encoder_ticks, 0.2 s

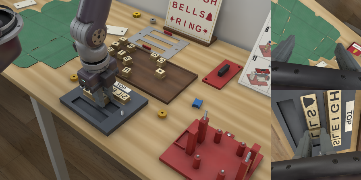R joints 28 55 33 118 -2 -32 88, 268 -295 838, 11 -4 -99, 91 -41 11, 23. L joints 1 23 29 91 0 36 -1, 459 198 1052, 0 0 -100, 0 100 0, 94. Torso joints 834. Base. Camera -277 -563 1396, 71 23 -66, 30 -95 -1
2366,2675,2419,3385,2030,1687,3046,23,2064,2309,2381,3087,2047,2462,2033,94,834,0,0,2048

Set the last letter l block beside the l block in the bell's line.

2358,2682,2392,3369,2040,1768,3045,0,2064,2310,2381,3087,2047,2463,2033,94,834,0,0,2048
